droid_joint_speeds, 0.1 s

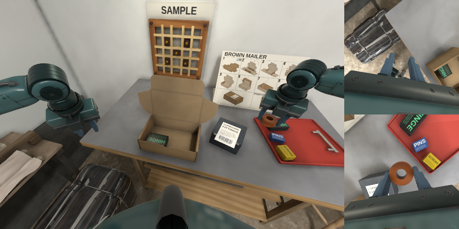R joints 102 67 -104 105 80 -81 73, 480 -372 995, 21 -14 -97, -56 -83 -1, 53. L joints 83 65 -78 125 76 -96 85, 411 281 1012, 22 13 -97, 46 -89 -1, 34. Torso joints 417. Base. Head 0 42. Camera 113 0 1352, 74 0 -67, 0 -100 0

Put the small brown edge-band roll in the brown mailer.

[-0.03, -0.32, 0.17, 0.60, 0.01, -0.19, 0.71, 0.60, 0.00, 0.00, 0.00, 0.00, 0.00, 0.00, 0.00, 0.69, 0.000, 0.000, 0.000, 0.00, 0.00, 0.00]
